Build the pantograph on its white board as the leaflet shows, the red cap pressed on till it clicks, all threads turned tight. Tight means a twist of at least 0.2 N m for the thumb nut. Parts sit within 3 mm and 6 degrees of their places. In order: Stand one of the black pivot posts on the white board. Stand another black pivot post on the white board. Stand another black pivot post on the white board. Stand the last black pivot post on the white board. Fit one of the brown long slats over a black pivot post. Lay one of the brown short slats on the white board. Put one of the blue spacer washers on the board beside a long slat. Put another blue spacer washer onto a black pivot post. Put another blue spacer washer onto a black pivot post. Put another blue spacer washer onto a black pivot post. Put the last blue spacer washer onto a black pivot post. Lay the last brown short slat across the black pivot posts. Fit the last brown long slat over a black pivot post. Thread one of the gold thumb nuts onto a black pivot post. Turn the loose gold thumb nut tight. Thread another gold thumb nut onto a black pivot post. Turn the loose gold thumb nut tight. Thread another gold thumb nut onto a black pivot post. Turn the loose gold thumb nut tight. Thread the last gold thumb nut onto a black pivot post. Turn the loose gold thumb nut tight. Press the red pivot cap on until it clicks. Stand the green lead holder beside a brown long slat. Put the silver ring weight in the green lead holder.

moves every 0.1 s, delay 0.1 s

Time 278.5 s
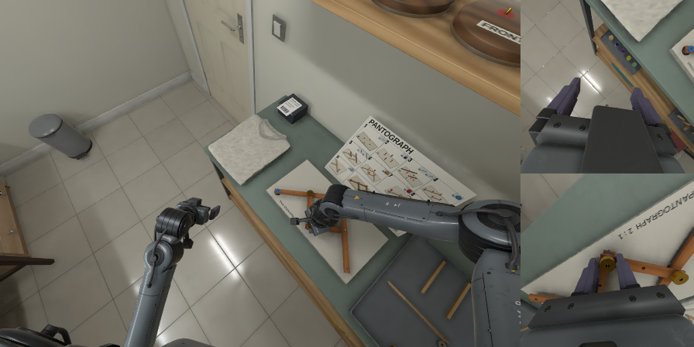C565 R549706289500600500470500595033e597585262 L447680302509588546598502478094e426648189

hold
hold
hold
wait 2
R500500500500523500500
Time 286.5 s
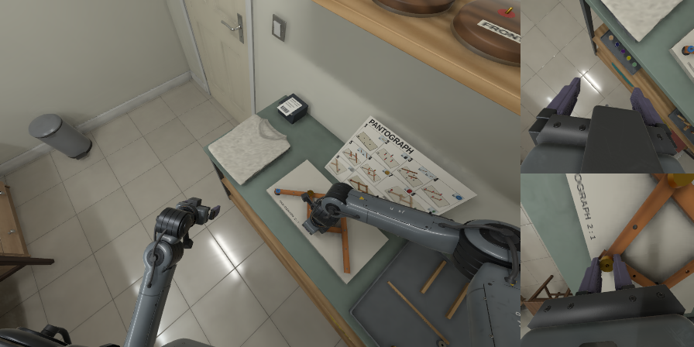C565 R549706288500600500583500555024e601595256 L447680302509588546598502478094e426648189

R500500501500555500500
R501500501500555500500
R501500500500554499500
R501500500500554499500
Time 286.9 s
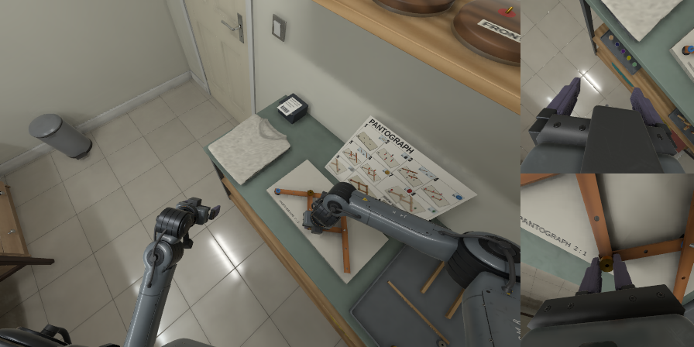C565 R549706288499600500597501475024e603601252 L447680302509588546598502478094e426648189

R501500500500555500500e500510494
R501500500500555500500
R501500500500554499500
R501501500500554499500
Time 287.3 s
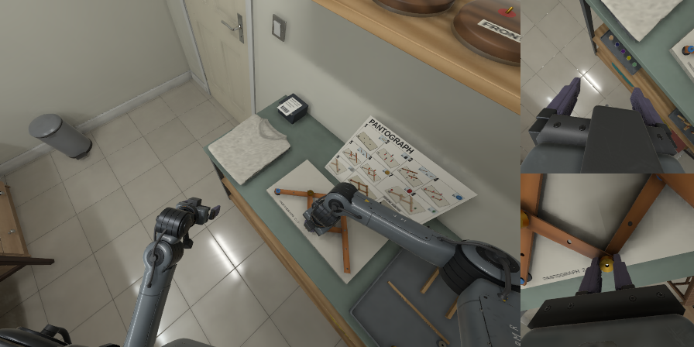C565 R549706289499600500546501411024e603606248 L447679302509588546598502478094e426648189

R501500500499555500500
R501500500499555500500
R501500499500554500500e498509494
R501500499500554499500e500501499
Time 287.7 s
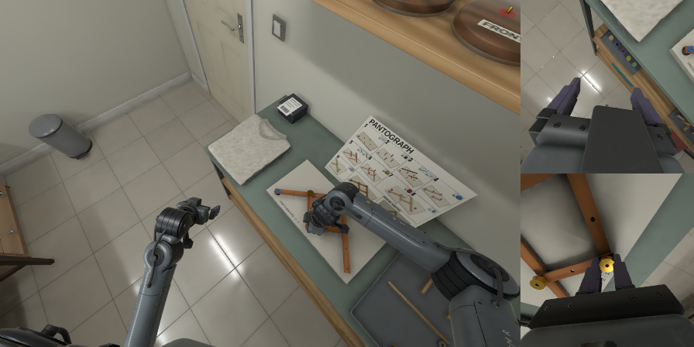C565 R549706289500600500466500406024e603612245 L447679302509588546598502478094e426648189

R501500499499555500500e499501500
R501500499499555500500e499499502
R501500499500555500500
R500500499500554500500e500500500
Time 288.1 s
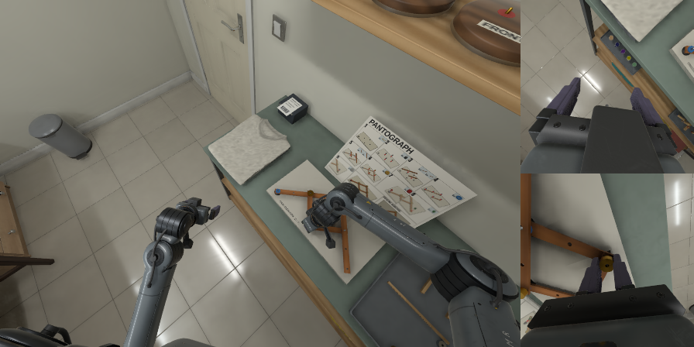C565 R549706289500600500407500463024e603613244 L447680302509588546598502478094e426648189

R500500499499554500500e499498502
R500500499499551500510
R500500499500531500509
R500500499500511500500
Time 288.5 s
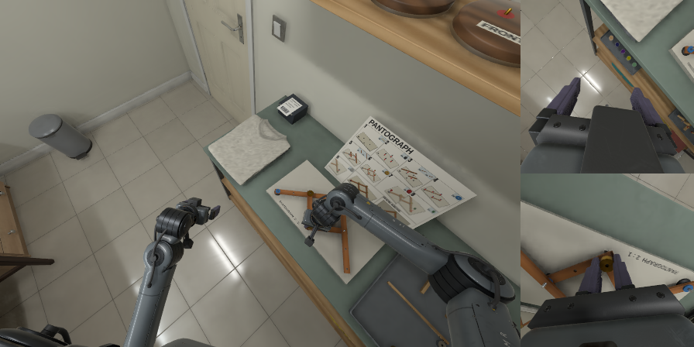C565 R549706289500600500407500537024e602614243 L447680302509588546598502478094e426648189

hold
hold
hold
R500500501500496500500
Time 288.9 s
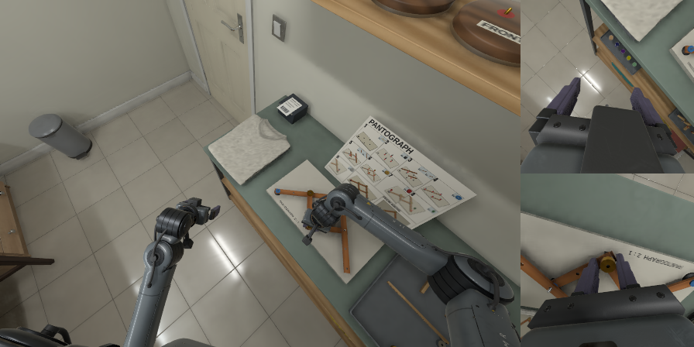C565 R549706288500600500409500541033e602615243 L447680302509588546598502478094e426648189

R500500501500476500500
R500500500500456500500e502490508
R500500500500447500500
R500499500500446500500
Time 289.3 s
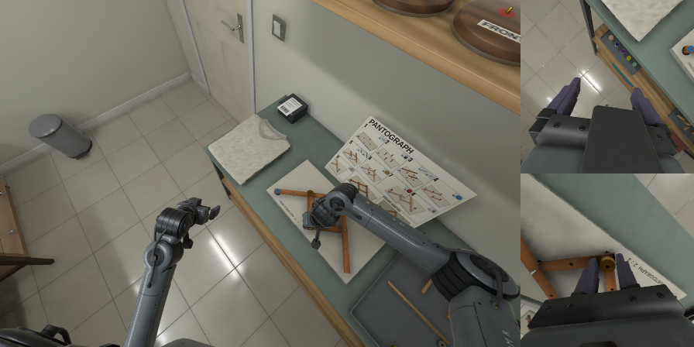C565 R549706289500600500400500497033e603612245 L447680302509588546598502478094e426648189

R500500500500446500500
R500500500500445500500e500487509
R500500500500445500500
R500499500500446500500
